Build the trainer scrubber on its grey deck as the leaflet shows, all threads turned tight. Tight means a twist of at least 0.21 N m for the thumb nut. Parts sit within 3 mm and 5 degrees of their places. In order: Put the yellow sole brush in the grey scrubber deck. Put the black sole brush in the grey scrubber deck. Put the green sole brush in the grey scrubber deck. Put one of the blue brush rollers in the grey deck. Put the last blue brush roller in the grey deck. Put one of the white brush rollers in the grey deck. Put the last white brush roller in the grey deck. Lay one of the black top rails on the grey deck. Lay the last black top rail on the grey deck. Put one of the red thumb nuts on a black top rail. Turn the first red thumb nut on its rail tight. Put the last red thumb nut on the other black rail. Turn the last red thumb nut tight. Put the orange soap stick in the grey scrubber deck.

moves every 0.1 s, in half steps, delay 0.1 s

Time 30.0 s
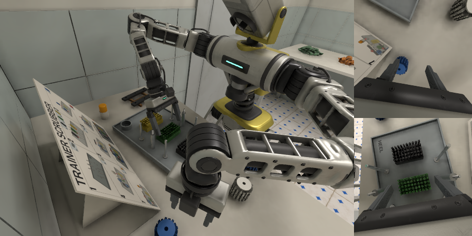C538 R501610378535589471436500423109e462542460 L514606295500600500592500461068e586554297

R554436501511500511500 L461516484500428500500
R581468504516500518500e528428429 L463512484499432502500
R599498503520500524500e542422396 L471514487499442502500
R605520503522500525500e559430375 L480512491500458500500
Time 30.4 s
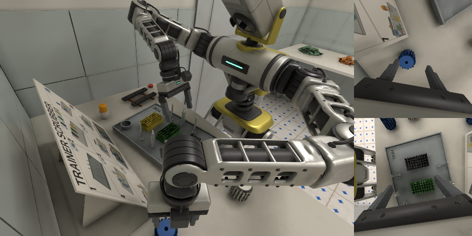C538 R513597378526594478436500423109e466528452 L506610292500600501599500514068e577554299

R604528505522500525500 L487506495500476500500
R598528505520500524500
R583524505516500520500
R559516503512500514500
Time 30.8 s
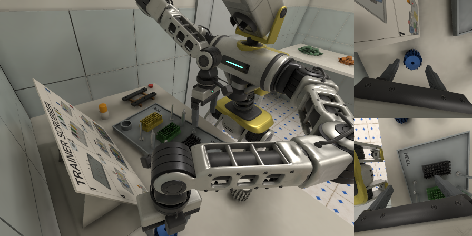C538 R535602379507600494436500423109e482515424 L502611290500600501594500535068e574554301

R534508501508500508500
R515504500
hold
hold
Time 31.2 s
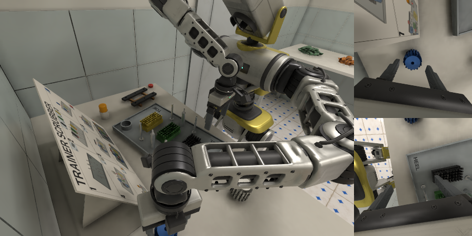C538 R544604380499600500436500424109e492514414 L503611290500600500594500534068e574554301

hold
hold
L500526500
L498550499
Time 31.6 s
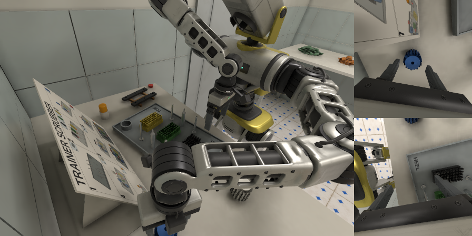C538 R544604380500600500436500423109e492514414 L502611290500600500594500534068e574554301

L498556499
L497546501
L499528502
L500510500500500500460
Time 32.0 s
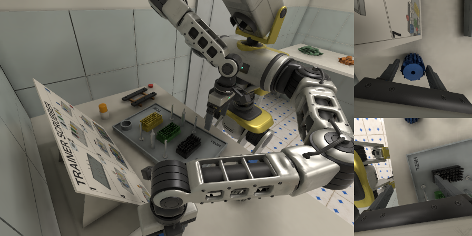C538 R544604380500600500436500423109e492514414 L502623291500600501594500534068e573559301

L501500498500498500460
L500498500500500500460
L500498500500500500490
L500494500500500500490
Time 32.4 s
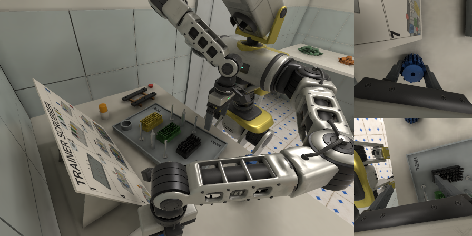C538 R544604380500600500436500423109e492514414 L502623291500600501594500534053e573560301

L500476500500500500490
L500454504
L507434518500504500500
L513424536500510500500
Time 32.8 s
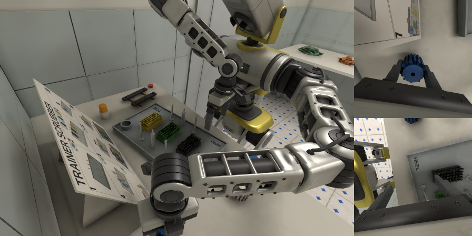C538 R544604380500600500436500423109e492514414 L502616291500600500594500534053e573558301

L522432561500516500500
L528446582500520500500
L527458596500522500500
L521466604501524498500
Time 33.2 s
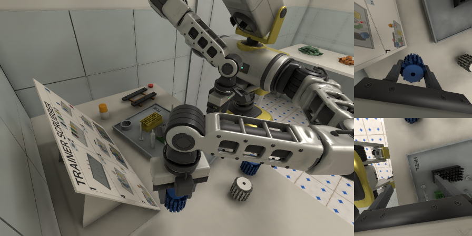C538 R544604380500600500436500423109e492514414 L507602306499600500598501522053e579551299

L508472608501526498500
L495472609501528498500
L478472608503526499500
L463472604502526501500
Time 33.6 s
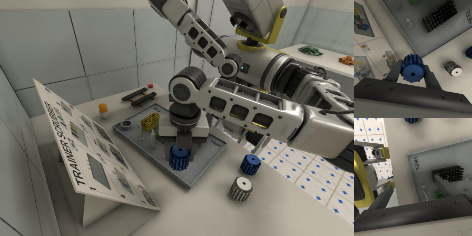C538 R544604380500600500436500423109e492514414 L508595330500600500600500502053e575548301

L459478596500524500500
L462490584500522500500
L475510554502514501500
L487526525502506501500
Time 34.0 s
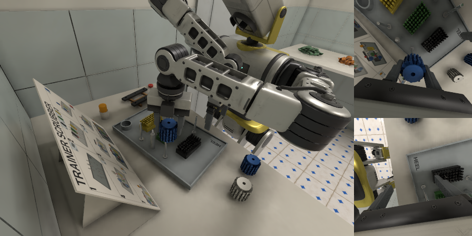C538 R544604380500600500436500423109e492514414 L499592350500600500599500484053e560545309

L495520507
hold
L500500500
hold
L501502498
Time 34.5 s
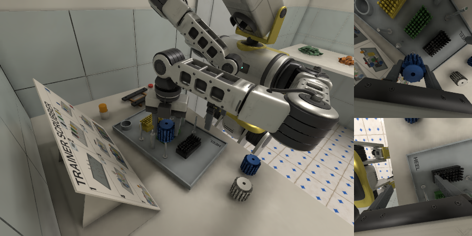C538 R544604380500600500436500423109e492514414 L499595351500600500599500483053e558547311

L500504500
L502508501
L502512501
L500516500
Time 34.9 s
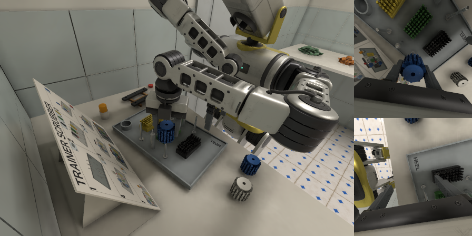C538 R544604380500600500436500423109e492514414 L499597351500600500599500483053e558547310

L500522500e500502500
L500528500
L500542500
L500560500
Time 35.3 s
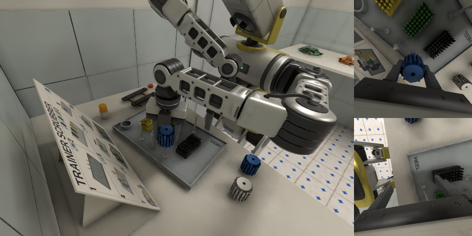C538 R544604380500600500436500423109e492514414 L499602351500600500599500483053e558548310

L500564500
L500558500
L500542500
L500526500
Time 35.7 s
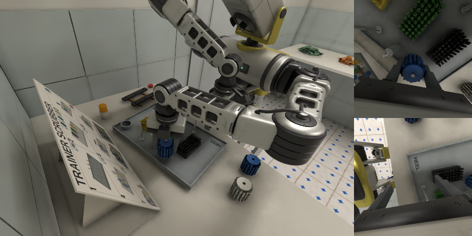C538 R544604380500600500436500423109e492514414 L499616351500600500599500483053e558555310

L500512500
hold
hold
L500502500500500500515
hold
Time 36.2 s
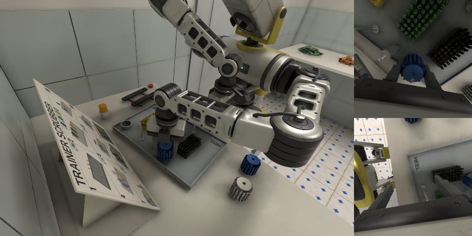C538 R544604380500600500436500423109e492514414 L499618351500600500599500483053e558557310

hold
hold
L500484500
L500458500
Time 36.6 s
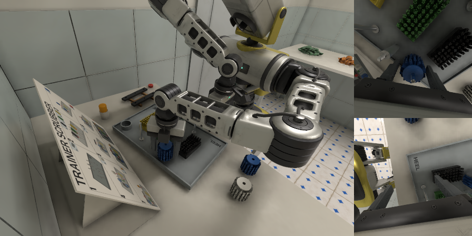C538 R544604380500600500436500423109e492514414 L499618351500600500599500483068e558557310

R507500490495496496460 L501432498
R521504472490488487500 L503414493
R540508452485480479500 L511418470
R556512430478472469500 L523440436
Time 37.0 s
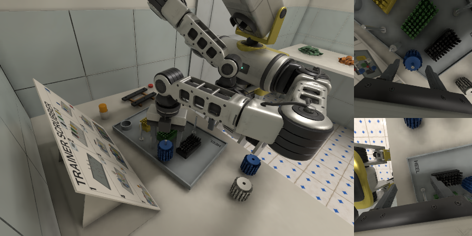C538 R546605377504600497439500421072e491516414 L499604351500600500599500483068e558550309

R567514418478466460500e478570469 L535472406
R572514413478464456500 L540502391
R571512415480464455500 L540520385
R568510422484466456500 L540526385
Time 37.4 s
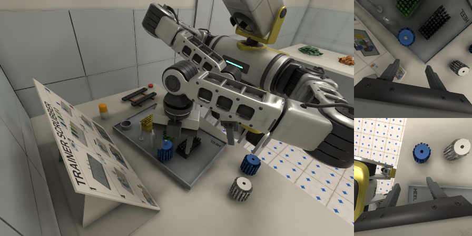C538 R560608360534593486460501408069e487531407 L506597332500600500599501483068e572548302

R554508438487472464500 L541524387
R540506456492480473500 L542522392
R524504473496488483500 L535518408e546506489
L524514434e528498495
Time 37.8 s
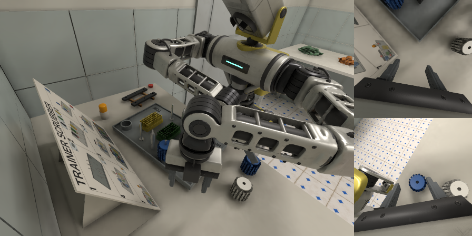C538 R573609346561579489481501402069e487554401 L515602307500600501599500483068e587552297

R502498501499500497500 L512508462e514502497
R499498502 L504502484e503504499
Le500498500
hold
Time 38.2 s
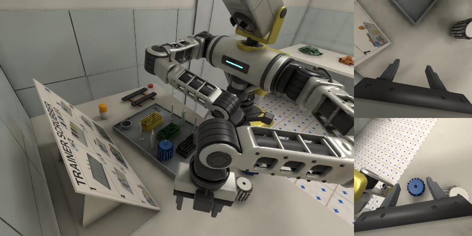C538 R574609345564576489483500401069e487557400 L519604297500600501599500483068e591553296

R500500500
R499512497
R498536495
R500552496
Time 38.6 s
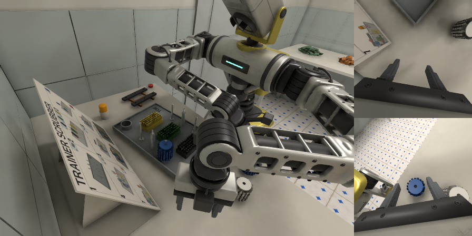C538 R574611345564576489483500401069e487558400 L519604297500600500599500483068e591552296

R499552497
R501538498
R500518500
R500504500499500502460
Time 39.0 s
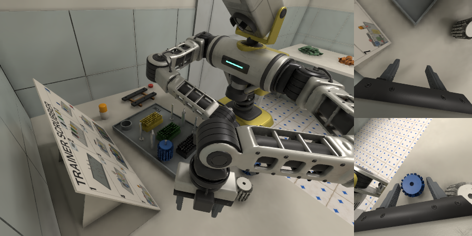C538 R574621344564576489483501401069e489564400 L519604297500600500599500483068e591552296

R500500500499500502460
R500500500500500500460
R500500500500500500490
R499486502500498500490
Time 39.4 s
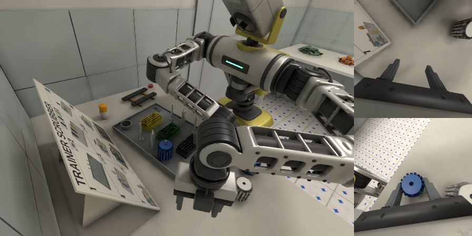C538 R574621344563577489483500401053e489564400 L519604297500600500599500483068e591552296

R497464503500498500490
R482446516500486500500
R461438540500466500500
R440440559500448500500
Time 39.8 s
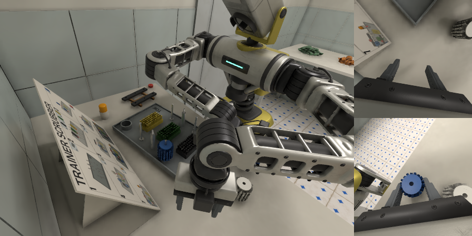C538 R572615346564577492488500401053e487561401 L519604297500600500599500483068e591552296

R426448573500436500500
R420454581503430499500
R417456582503428499500e480482522 Le500500500
R414454581500428500500
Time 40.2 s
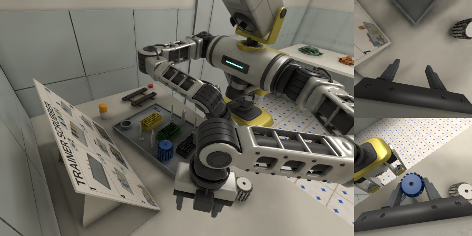C538 R557603361561577520532500405053e480560407 L519604297500600500599500483068e591552296

R412454580502428501500
R413460578502428501500e485476520
R415466572502432501500e486452522
R433484556502448501500e492442518
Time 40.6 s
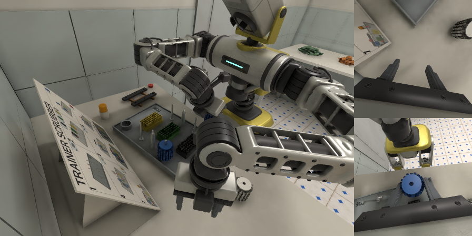C538 R537593378542577548576500435053e476554412 L519604297500600500599500483068e591552296

R463512532502470501500e498464510
R485522515502486501500e501484503
R494514504
hold
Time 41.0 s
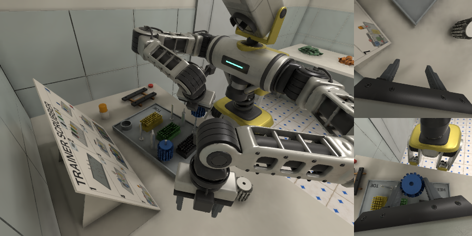C538 R528593386527576559591500458053e475546415 L519604297500600500599500483068e591552296

hold
hold
R500504500
R501508498
R501510498
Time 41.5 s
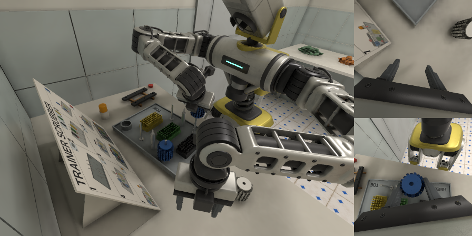C538 R527594386527577558591501458053e475546415 L519604297500600500599500483068e591552296

R500514500
R500520500
R500530500
R500546500
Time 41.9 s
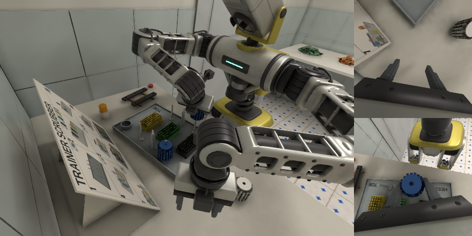C538 R527597386527576559591501458053e475548415 L519604297500600500599500483068e591552296

R500558500
R500562500e503528493
R500558500498500499500
R501542498
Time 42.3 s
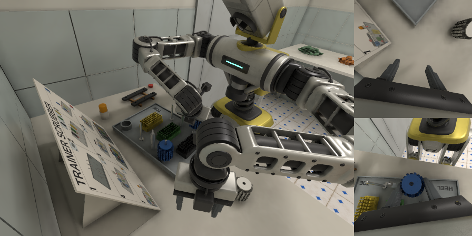C538 R528609386527576559591501458053e475554414 L519604297500600500599500483068e591552296

R500526500
R500512500
hold
hold
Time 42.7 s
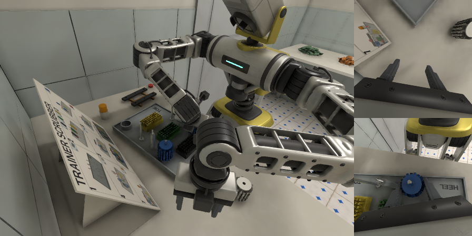C538 R528616386527577558591500458053e475558414 L519604297500600500599500483068e591552296

R500502500500500500515
hold
hold
hold
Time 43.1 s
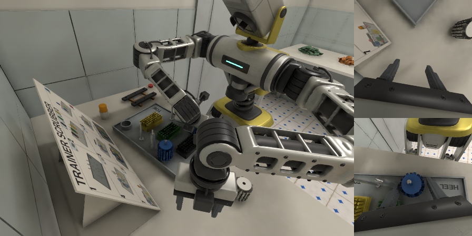C538 R528616386527577558591500458068e475558414 L519604297500600500599500483068e591552296

R500484500 L510502507
R500458500 L529504519
R497432501 L553508533
R492412503497500501500e495448513 L574514545
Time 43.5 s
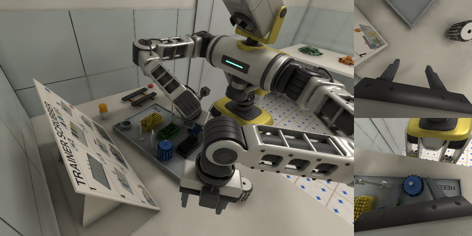C538 R527610386527577558591500458068e474556414 L523605300500600500599500483068e594552296

R470418509491504505500e483442534 L588516553
R435442520483508508500e467452568 L595516558
R404474531477512512500 L592518559
R387502535474514515500 L587518556
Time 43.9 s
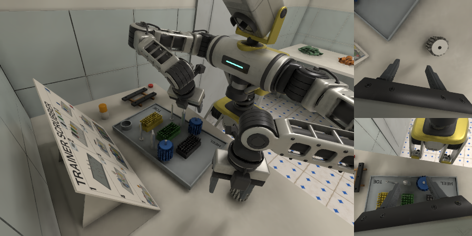C538 R517595389526583549589500454068e470545423 L543608312499600500599501483068e611554296

R382518537471514518500 L572512546
R380524538471514518500e475502620 L551510533
R378522537472514519500e486504614 L531506520
R379522535472514521500e496508611 L514502508
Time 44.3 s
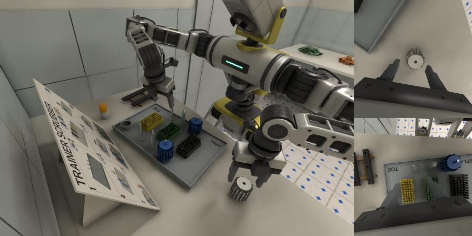C538 R491599397519595527583499444068e462544449 L557611321499600500599501483068e625556299

R380522536474514521500
R385518536475514522500
R402516530479512519500
R428512522486508513500
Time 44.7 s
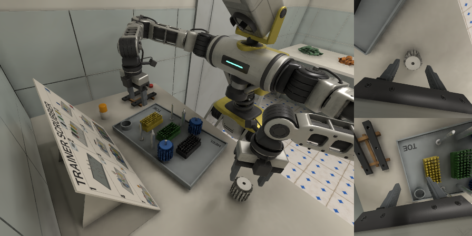C538 R465603405505600506576500435068e462547472 L558611322500600500599500483068e626556299

R456506512492504509500
R483502504
hold
hold
